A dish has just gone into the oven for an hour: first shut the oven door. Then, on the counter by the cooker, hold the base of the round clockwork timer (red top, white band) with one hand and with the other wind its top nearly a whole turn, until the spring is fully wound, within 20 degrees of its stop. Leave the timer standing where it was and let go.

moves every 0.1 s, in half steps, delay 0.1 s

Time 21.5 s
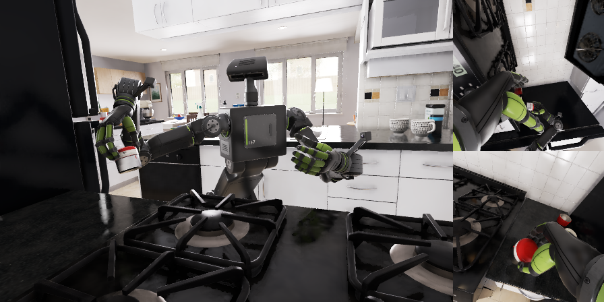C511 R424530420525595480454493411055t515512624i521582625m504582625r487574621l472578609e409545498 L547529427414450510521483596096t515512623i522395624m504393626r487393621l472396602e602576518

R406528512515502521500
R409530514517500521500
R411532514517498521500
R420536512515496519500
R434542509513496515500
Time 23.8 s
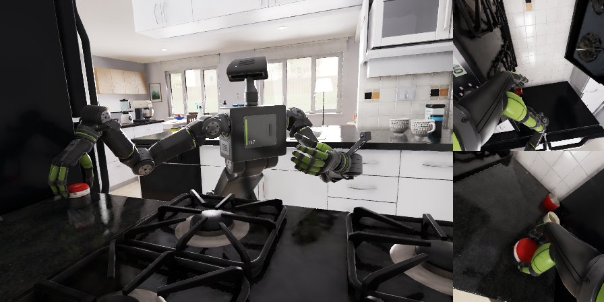C511 R390554424500600500457500410056t515512624i521583625m504583625r487575622l472578609e410554503 L547529427414450510521483596096t515512623i522395624m504393626r487393621l472396602e602576517

R500492502t500497500i500503500m500503500r500503500l500504500
R502478504t500496500i500505500m500505500r500505500l500505500
R502460504498500502500t500483499i500517500m500517500r500521500l500518497
R504438506496500504500t500476498i500520499m500521500r500526500l500523493
R508420510492500506500t500481498r500523499e488460497
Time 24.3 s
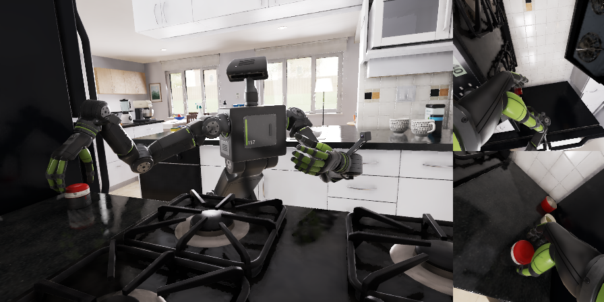C511 R391546424498600499457498410088t515496624i522600626m504599626r487594623l472595607e409550501 L547529427414450510521483596096t515512623i522395624m504393626r487393621l472396602e602576517

R513412517486500511500r500513499
R517418521483500513500t500499500
R515436519483500513500
R511456514488500511500
R506476508494500504500
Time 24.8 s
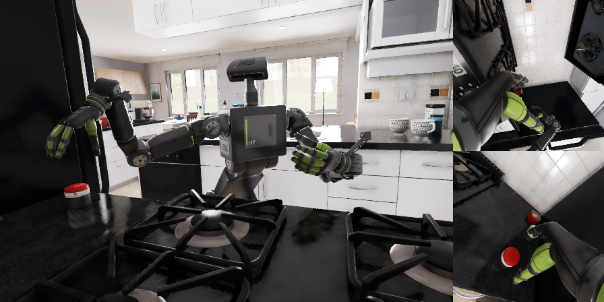C511 R394527428488598485458482411096t515487623i521605624m504606626r487607622l472604602e408545501 L547529427414450510521483596096t515512623i522395624m504393626r487393621l472396602e602576517

R502490504
hold
hold
hold
hold
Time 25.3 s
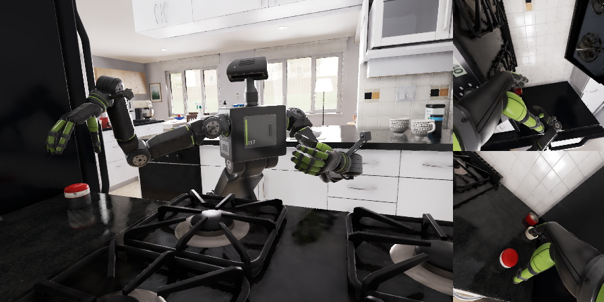C511 R394527428488598484458481411096t515488623i521605624m504606626r487607622l472604602e408545501 L547529427414450510521483596096t515512623i522395624m504393626r487393621l472396602e602576517

hold
hold
hold
hold
hold
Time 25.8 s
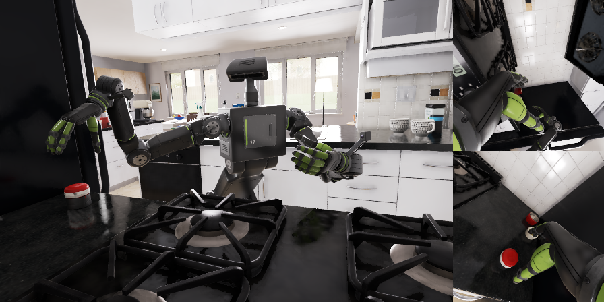C511 R394527428488598485458481411096t515488623i521605624m504606626r487607622l472604602e408545501 L547529427414450510521483596096t515512623i522395624m504393626r487393621l472396602e602576517

done
